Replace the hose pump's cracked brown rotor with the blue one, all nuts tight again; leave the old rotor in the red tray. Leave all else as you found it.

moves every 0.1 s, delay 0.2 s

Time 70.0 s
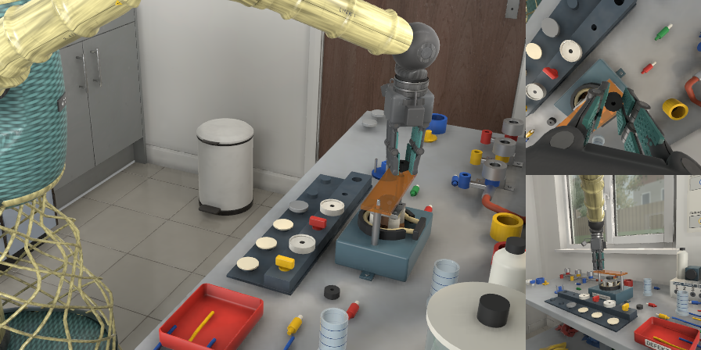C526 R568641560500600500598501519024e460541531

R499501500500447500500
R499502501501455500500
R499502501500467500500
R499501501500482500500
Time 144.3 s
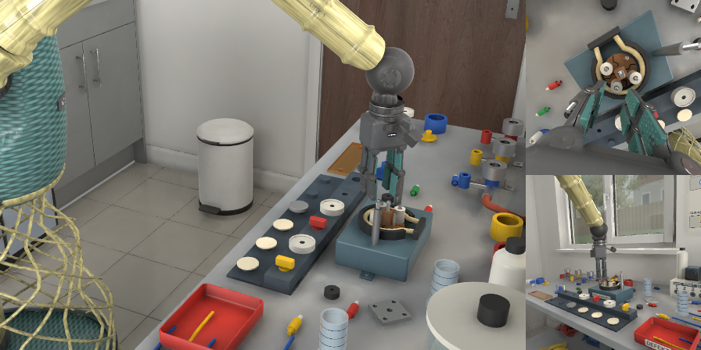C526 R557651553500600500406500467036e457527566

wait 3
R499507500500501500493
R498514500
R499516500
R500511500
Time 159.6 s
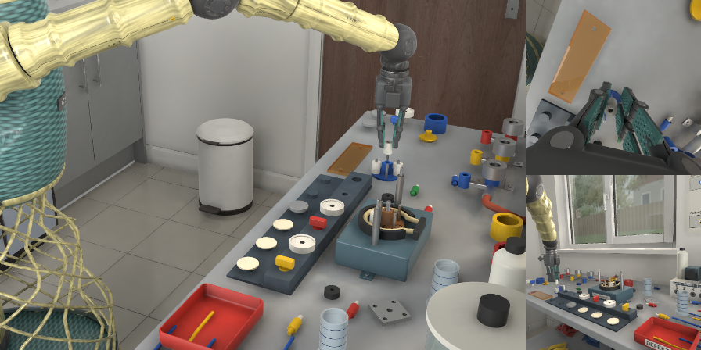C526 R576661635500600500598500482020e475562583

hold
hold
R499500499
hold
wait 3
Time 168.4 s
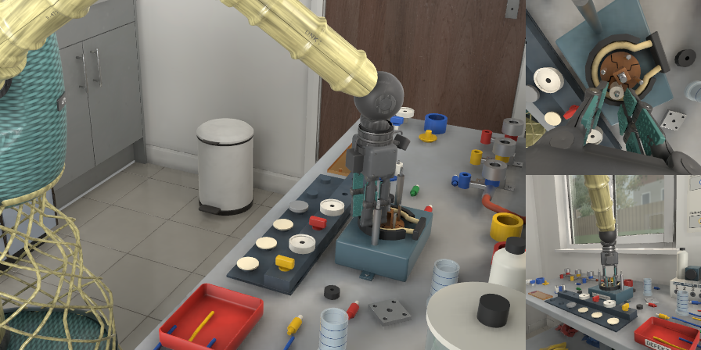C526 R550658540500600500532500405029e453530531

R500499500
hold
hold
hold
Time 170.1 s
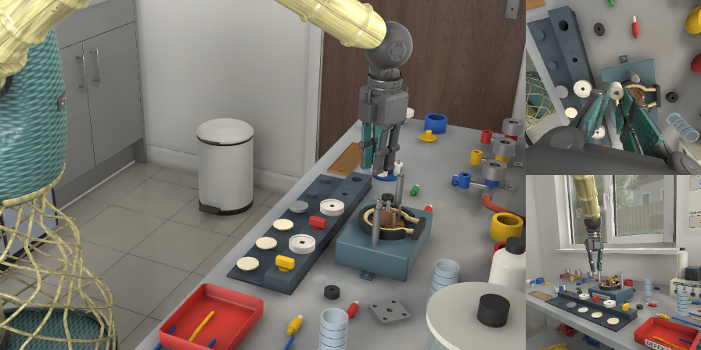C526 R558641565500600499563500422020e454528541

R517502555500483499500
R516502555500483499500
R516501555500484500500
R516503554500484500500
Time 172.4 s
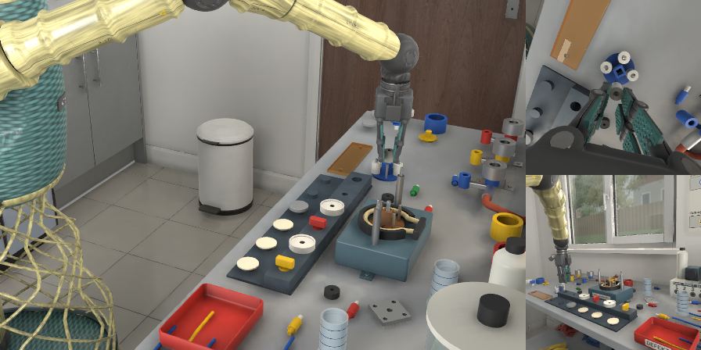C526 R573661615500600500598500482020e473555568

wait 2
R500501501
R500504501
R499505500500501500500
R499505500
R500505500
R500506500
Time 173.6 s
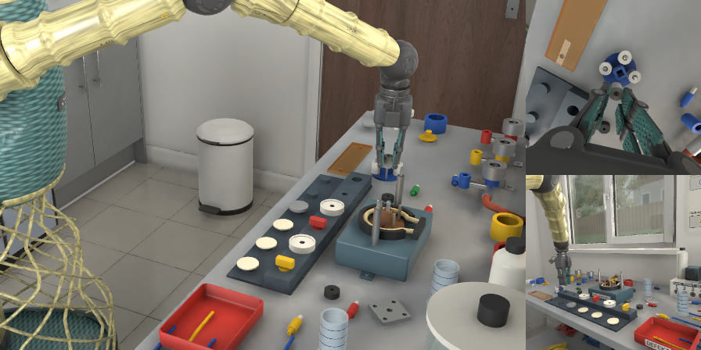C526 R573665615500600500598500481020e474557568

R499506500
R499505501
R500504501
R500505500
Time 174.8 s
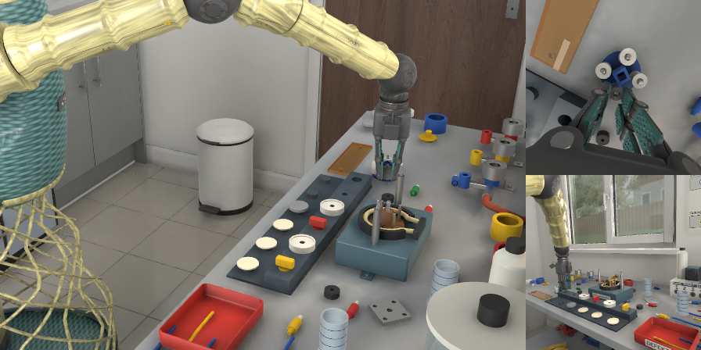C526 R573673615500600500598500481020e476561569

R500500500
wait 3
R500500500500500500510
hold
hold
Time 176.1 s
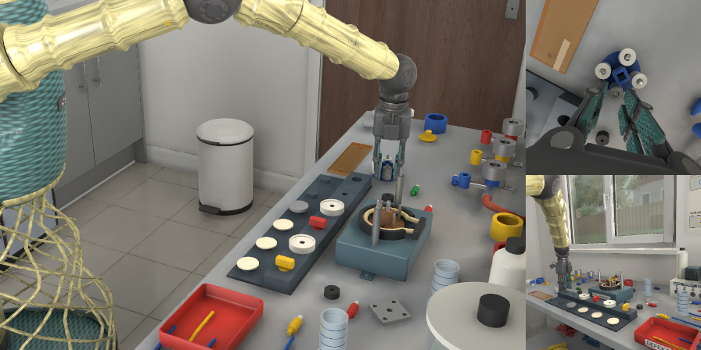C526 R573672615500600500598500481030e476561569

R500478500500507500500
R500471500500515500500
R499464499500519500500
R498459496500519500500
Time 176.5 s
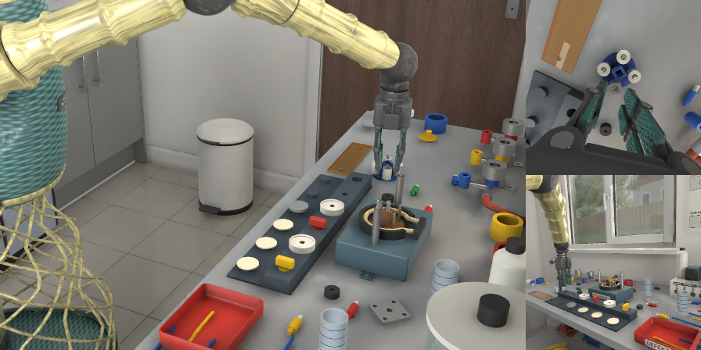C526 R573663615500600500595500470030e473555569

R497459489500519500500
R497463482500519500500
R495472472500520500500
R494482464500520501500
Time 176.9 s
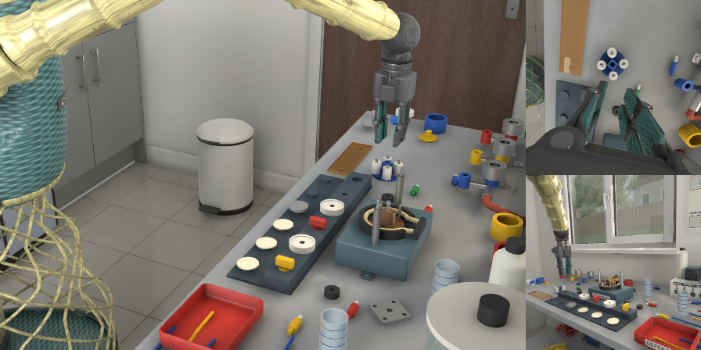C526 R572646611501600500583499444030e468544569

R493490459500519501500
R493493457500519500524e490485476
R492494457500519500500e489486476
R492494457500519500500
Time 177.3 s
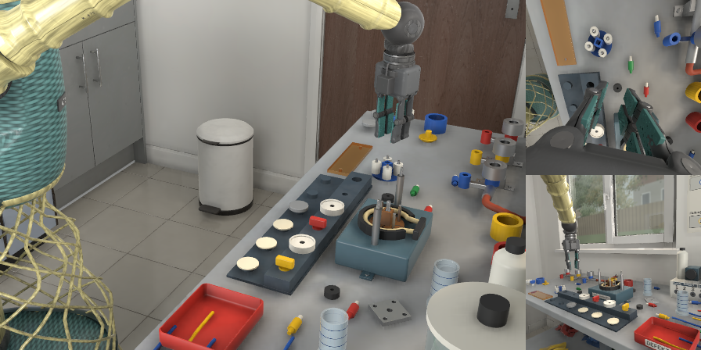C526 R569640594500600500563500422032e463536560

R492494457500520500500
R492494458500520500500
R492494458500519501500
R492494458500519501500
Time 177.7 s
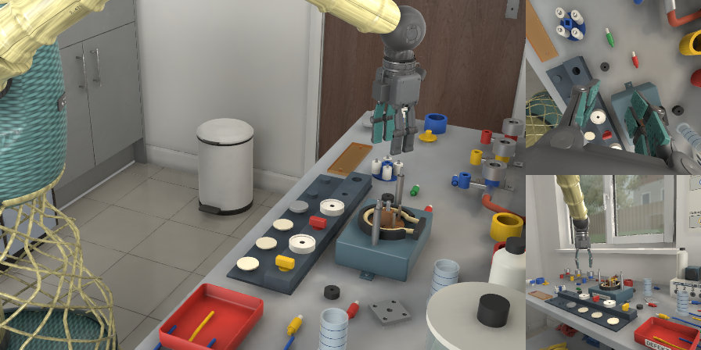C526 R566638575501600500537500407054e458530552

R492495457500519500500
R492495458500519500500
R493499461499519500500
R494507465499519500500
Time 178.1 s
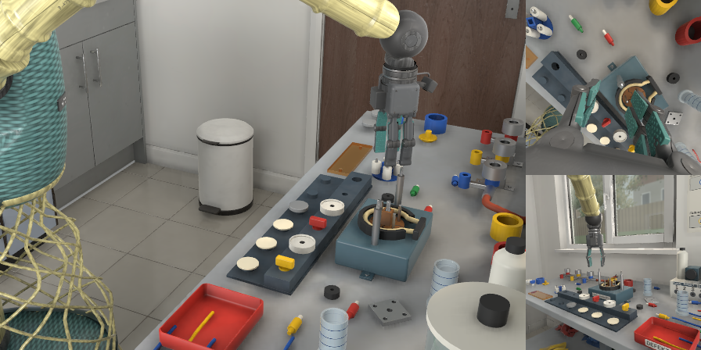C526 R562636556500600501509501400054e454526545

R495518473500519500500
R496526480500520500500
R498528489500519500500
R500525497500518501500
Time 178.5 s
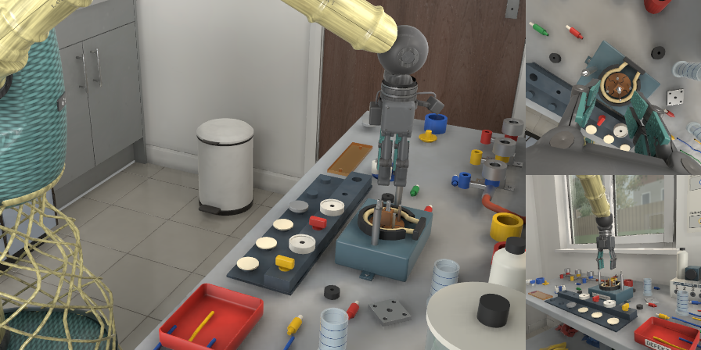C526 R560643544500600500479501402054e454527543

R500518499499516500500
R500510500499512500500
R499504501500506500500
hold
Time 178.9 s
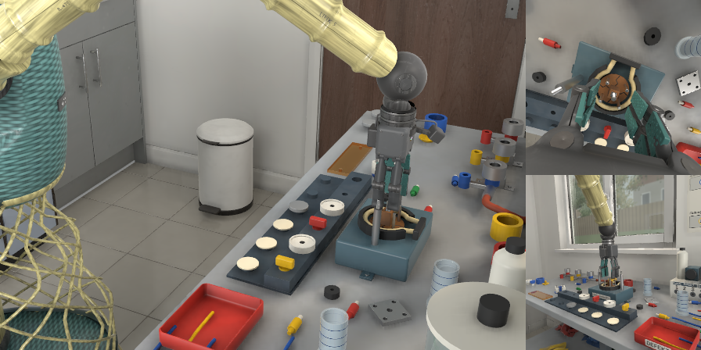C526 R560651543500600500457500410054e457530547

hold
R500500500
hold
hold
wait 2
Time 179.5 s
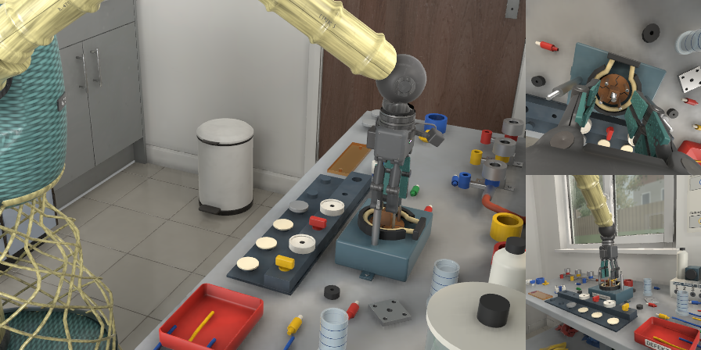C526 R560651543500600500456500410054e457530547

R499503500500502500497
R499507500500503500500e502503499
R500512500e503506498
R500514500e504506499
R500510501e503504500
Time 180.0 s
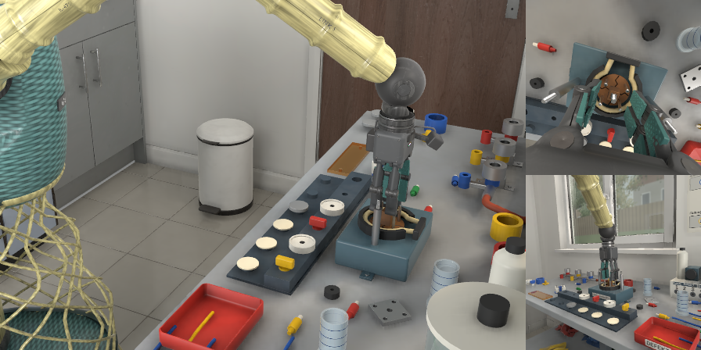C526 R560654543500600500453500411051e458532547

R500504501e501502500
Re500501500
R500500500499500500485
hold
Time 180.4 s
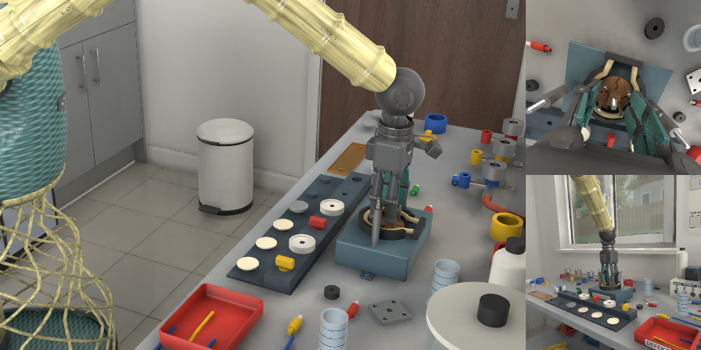C526 R560657543500600500454500411051e459533547

hold
hold
hold
hold
R499493500
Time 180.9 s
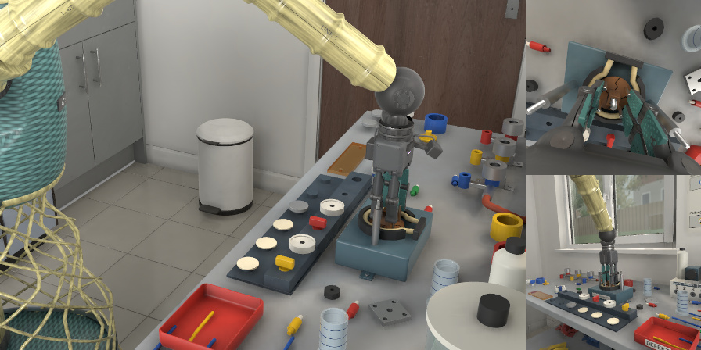C526 R560657543500600499454499411042e459533547

R499485500501500500500
R499477501
R499474501
R499473501
R499473500
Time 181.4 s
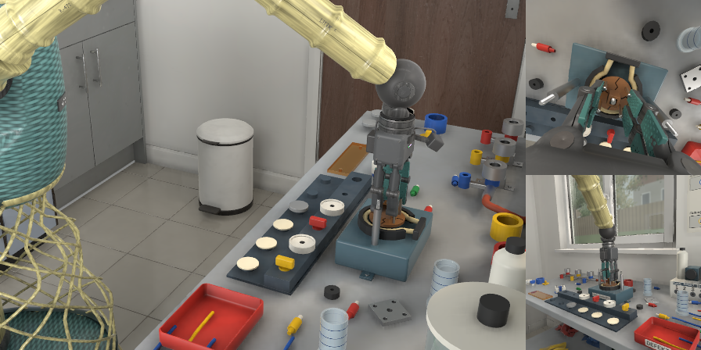C526 R560650543500600500453500411042e456529547

R496469497
R491467493
R481470486
R470479478
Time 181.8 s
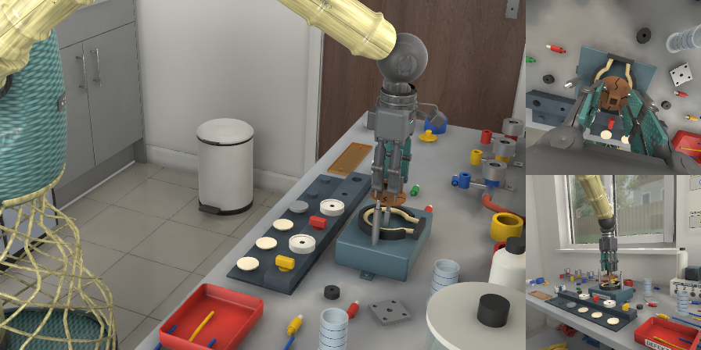C526 R559640542500600500454500411042e453525547

R462490472e471476479
R458499469e471479476
R456507468e473483477
R456511468e474486478
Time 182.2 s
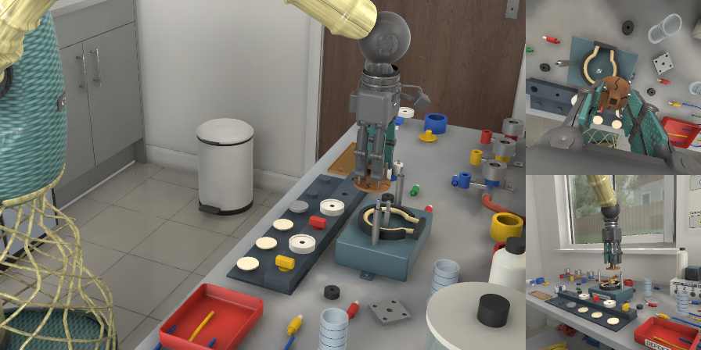C526 R545631532500600500454501411042e439512538

R457512468e476488479
R458512468e477489479
R458513468e477491479
R457513469e477493479
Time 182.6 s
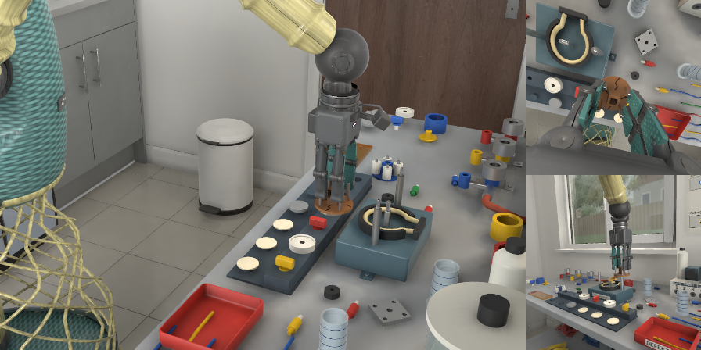C526 R526636518501600501454501411042e428507528

R457513469e476494479
R457513468e477494480
R458514468e478496480
R458514469e478497480
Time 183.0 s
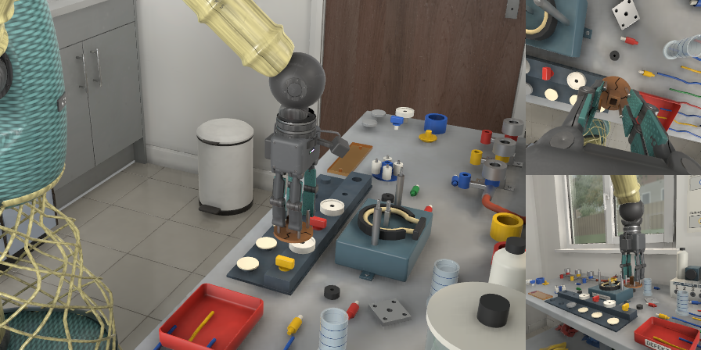C526 R508642504500600501454501411042e417504519

R458515469e479499480
R459517470e481500480
R464520473e486503482
R470522478e492505485
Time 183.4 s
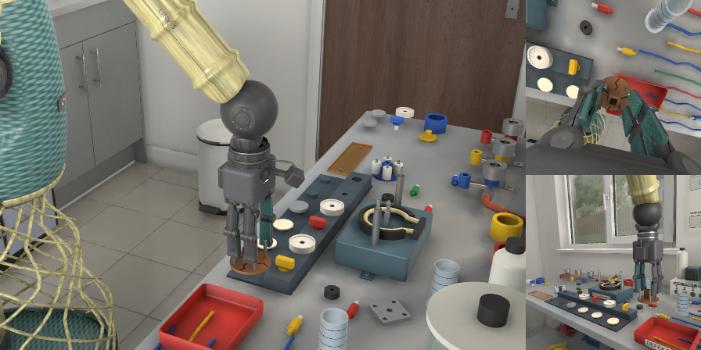C526 R492647492500600501454501411042e410503512

R480519486e499506489
R490515493e504505494
R496510498e505504498
R499506500e504503499
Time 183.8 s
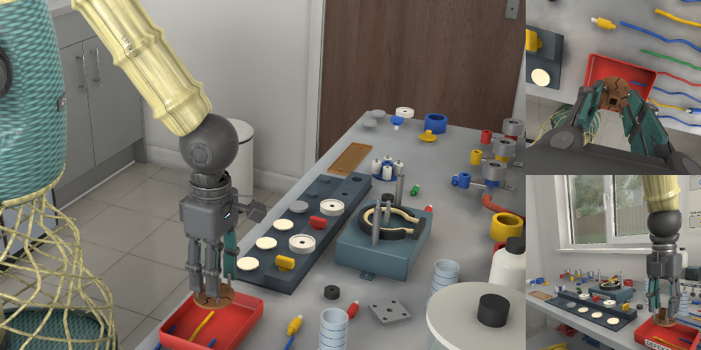C526 R478657482500600501454501411042e406506504

Re502501500
hold
hold
hold
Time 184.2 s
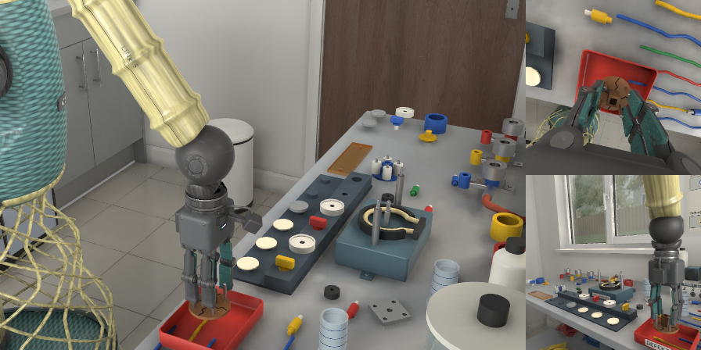C526 R478660481500600501454500411042e407507503

hold
R500499502
hold
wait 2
R500507500
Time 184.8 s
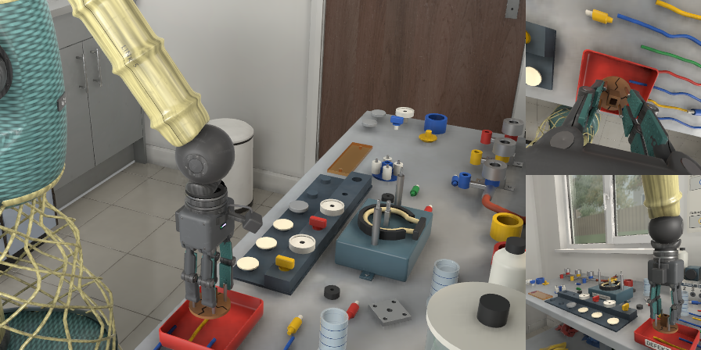C526 R478659482500600501454500411042e407507504

R501514499499500500500
R501517499
R500515500
R499513501
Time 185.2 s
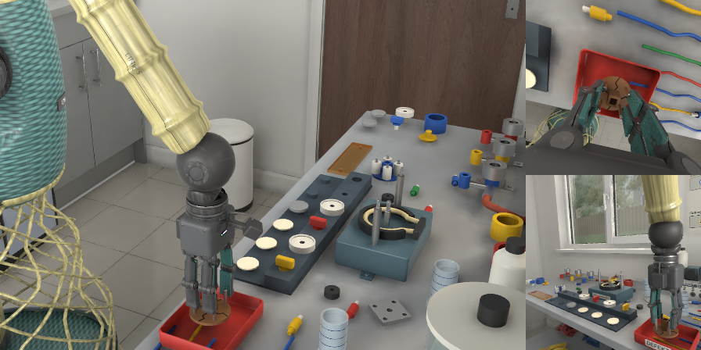C526 R478665481500600500454500411042e411509503

R500510501
R500508501
R500505500
R499502500
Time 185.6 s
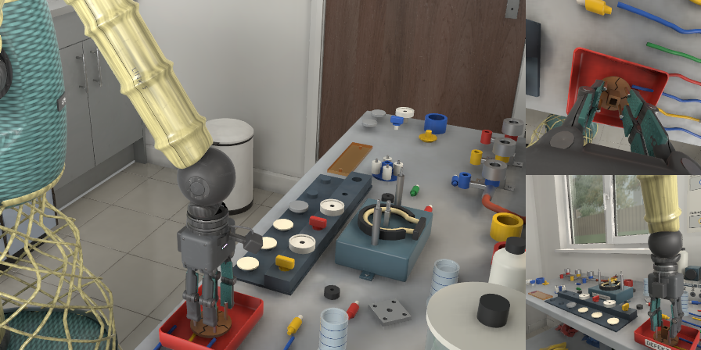C526 R478670482500600500454500411042e414512502

hold
hold
R500500500
hold
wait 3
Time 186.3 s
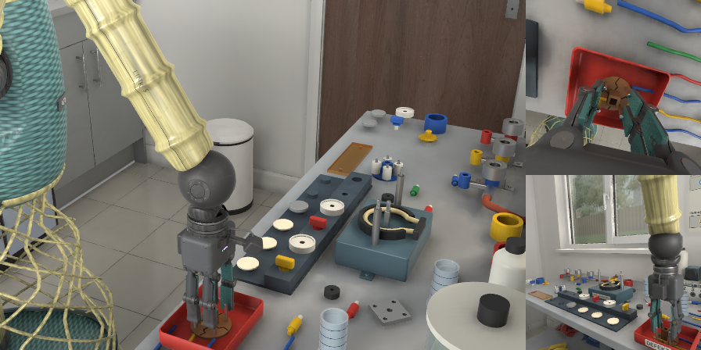C526 R478670481500600500454500411042e415512502

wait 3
R500499500500500500510
R500500500500500500509
hold
R500499501
hold
R500495501
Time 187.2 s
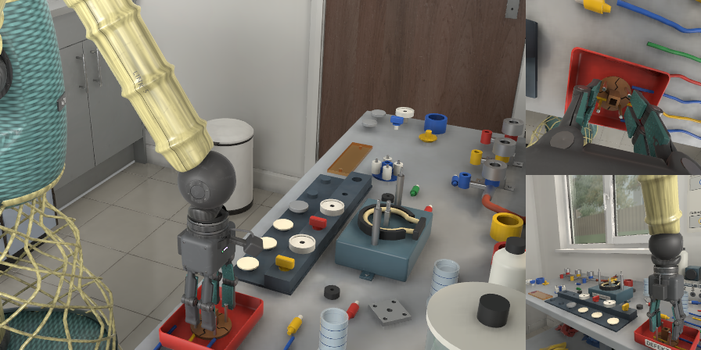C526 R478670481500600500454500411051e415512502

R499488501
R501478503500501500500
R504469507500503500500
R511467517500504500500
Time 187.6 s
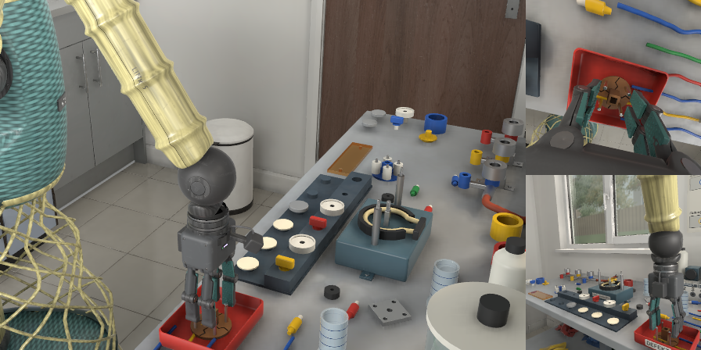C526 R478666482500600500453500412051e412509504

R519470529500504500500
R525479538500504500500
R529488543500503500500
R530495544500503500500e521499527
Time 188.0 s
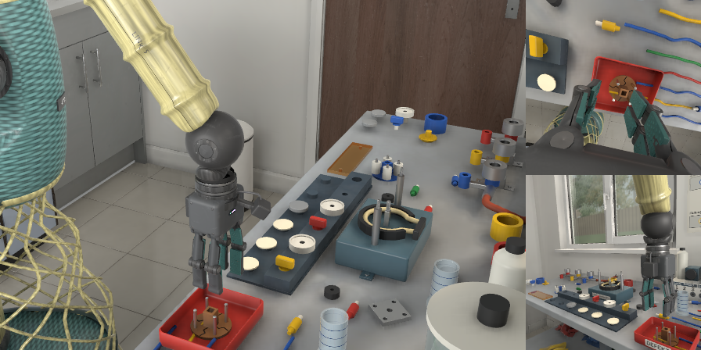C526 R484653491500600500448500414051e412502515

R530498544500504500500
R530499544501504500500
R530499545501504500500
R530498545500504499500
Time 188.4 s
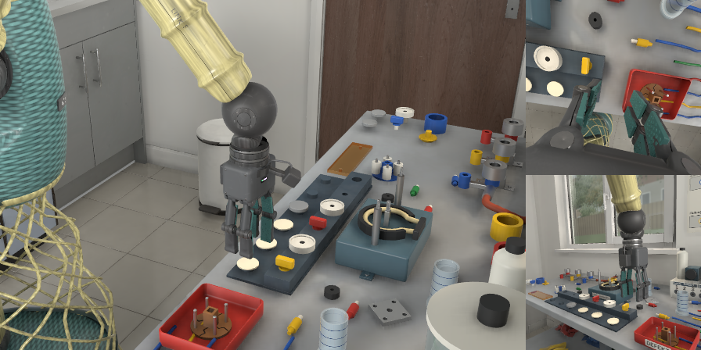C526 R495651507500600499444499417051e419502525

R529498545500503499500
R530497545501503499500
R530498544501504500503
R530499544501504500500
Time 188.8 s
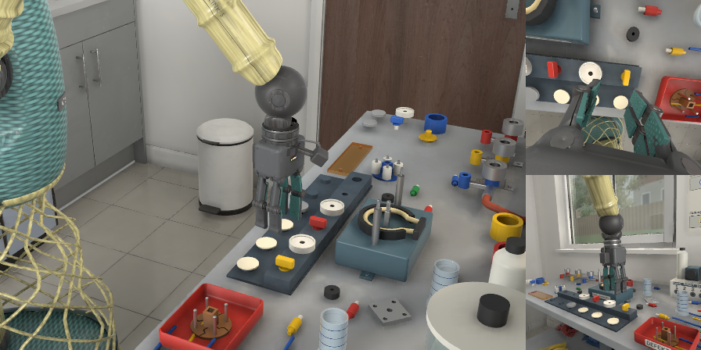C526 R508651526500600499440499420051e428504539

R529499544500504500500
R530498544500503499500e516509527
R530498544501503499500
R530498544501504499500
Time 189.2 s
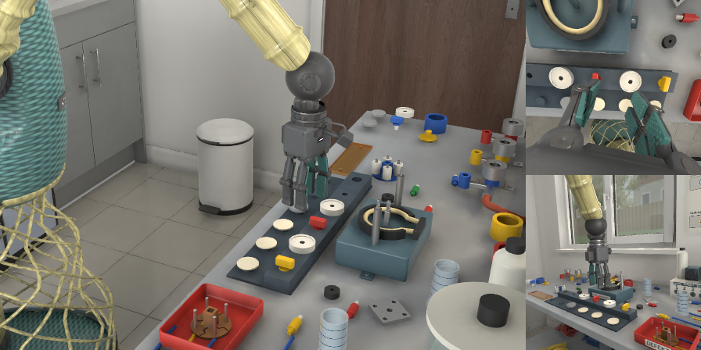C526 R523650548499600499435499424054e439508556

R529498544500504500500
R529498545500503500500
R529498545501503499500
R530499543501504499500
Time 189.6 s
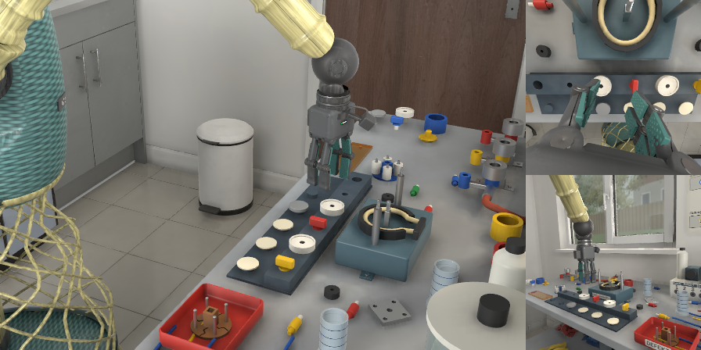C526 R536649567499600499431499428054e446514569

R530498544500504500500
R529499545500504500500
R529498544500504499500
R529498543500503499500
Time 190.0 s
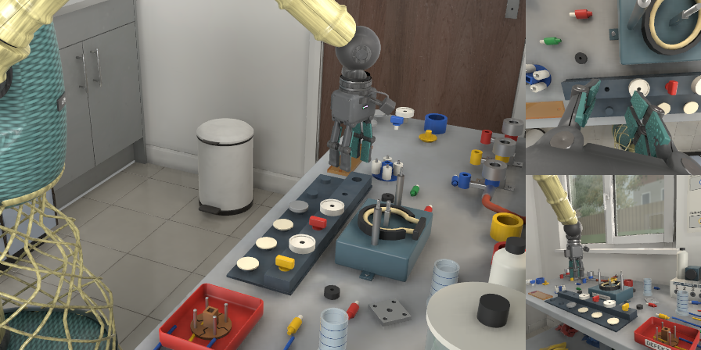C526 R549649586499600500427499432054e452522582

R530498544501503499500
R530501545501504499500
R529503544500504500500
R527510540500504500500e518536517
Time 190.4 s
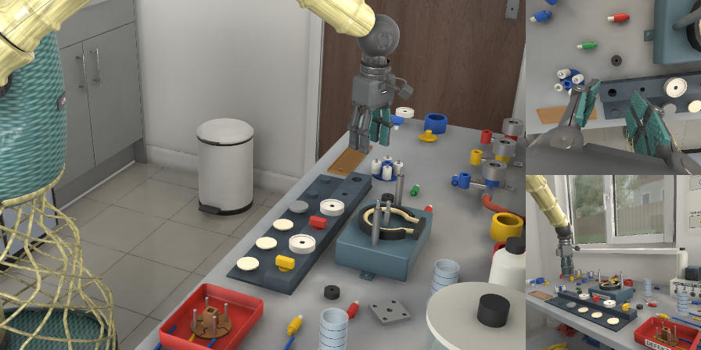C526 R562648605500600500423500436054e459533594

R524521535500503499500e520537505
R518529526501503499500e518535502
R512532515501504499500e514529504
R505528508500504499500
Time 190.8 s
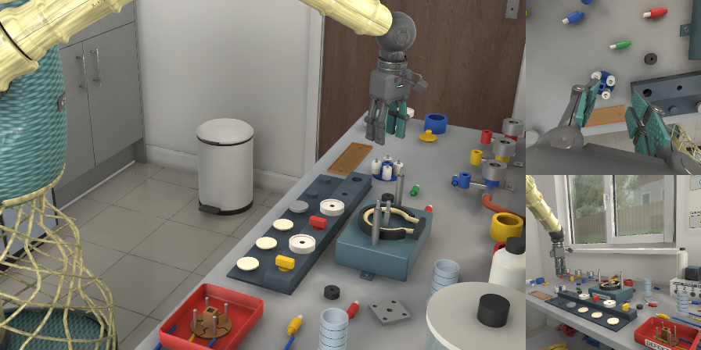C526 R573654622499600499420499440054e467549599

R501519503
R500510500500501499500
hold
R499500499
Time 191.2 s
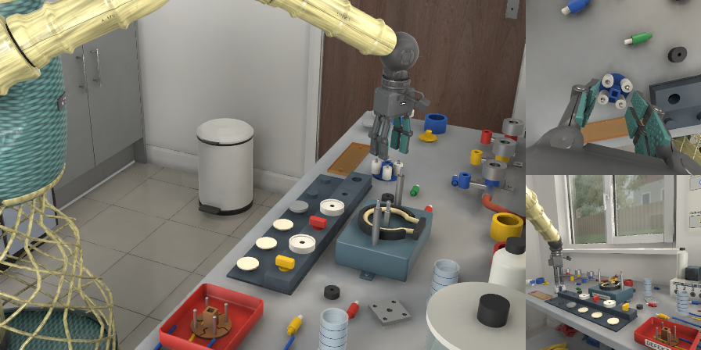C526 R575665625500600499417500444054e469556600

hold
hold
hold
hold
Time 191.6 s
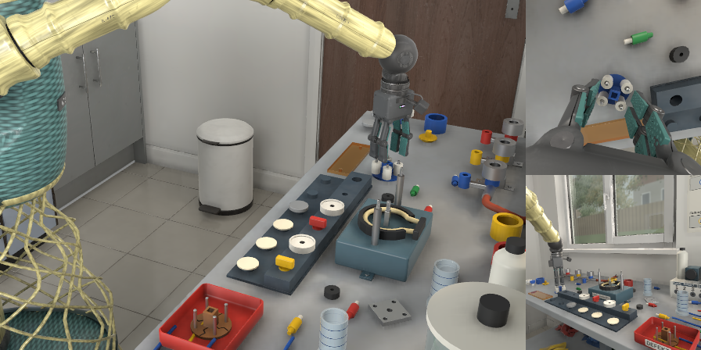C526 R575665625500600500417500444054e469555600

R500500499
hold
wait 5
R499503500500500500497
R499506500501499500500
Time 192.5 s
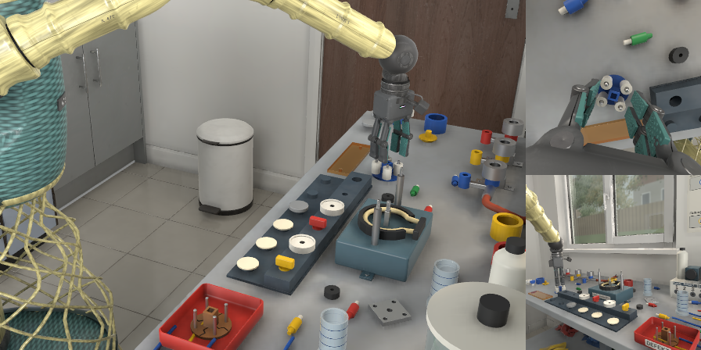C526 R575665625500600500417500444054e469555600

R499508500
R500507500
R500505500
R500503500
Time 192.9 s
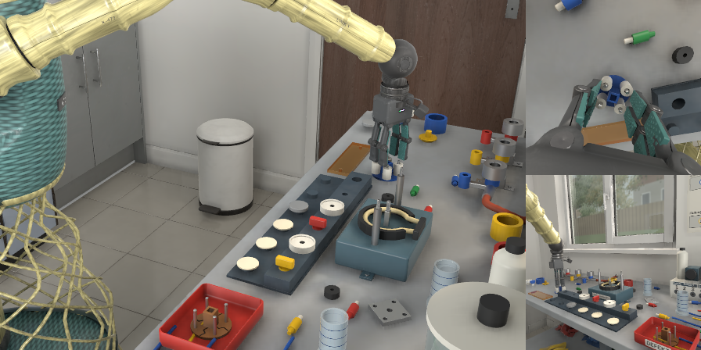C526 R575668625500600500418500443051e470556600

hold
R499500500500500500485
hold
hold
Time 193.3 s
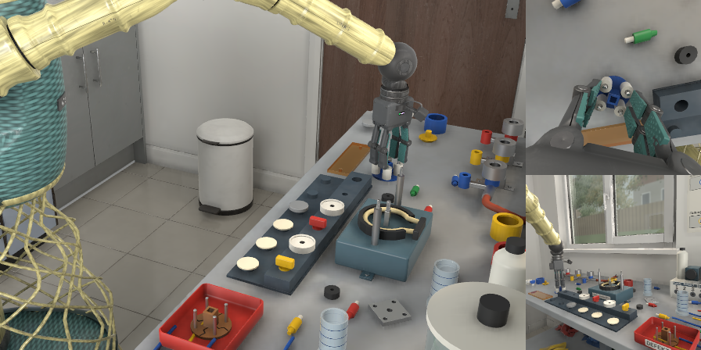C526 R575669625500600500418500443048e470557600

hold
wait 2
R500497500
R500493500
R500481499499497500500
